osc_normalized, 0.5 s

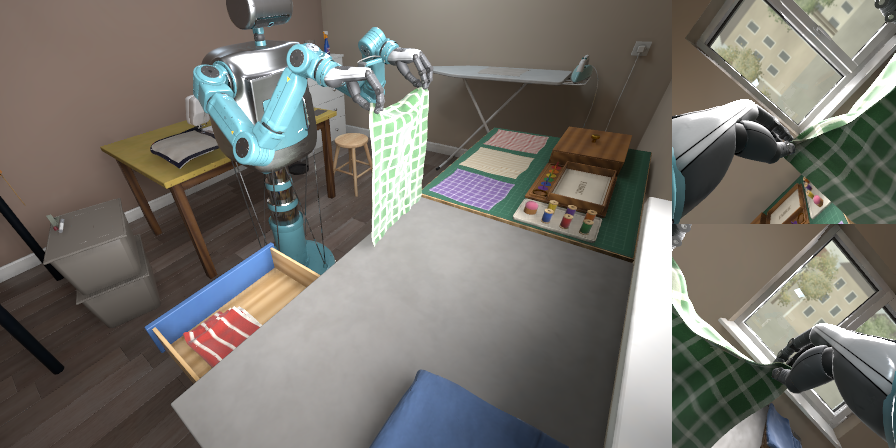R 629 -156 1227, 56 1 -83, 82 14 55, 0, tips 18 44 122, 24 59 124, 4 58 125. L 629 100 1227, 55 0 -83, -82 14 -55, 0, tips 17 -47 123, 22 -60 126, 5 -56 123. Base. Camera 1071 -834 1461, -54 61 -58, 78 62 -7

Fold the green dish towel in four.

[-0.199, 0.019, 0.000, 0.000, 0.000, 0.000, 1.00, 0.000, 0.000, 0.000, 0.000, 0.000, 0.000, 0.000, 0.000, 0.000, -0.199, 0.017, 0.002, 0.000, 0.000, 0.000, 1.00, 0.000, 0.000, 0.000, 0.000, 0.000, 0.000, 0.000, 0.000, 0.000, 0.199, -0.021, 0.000]
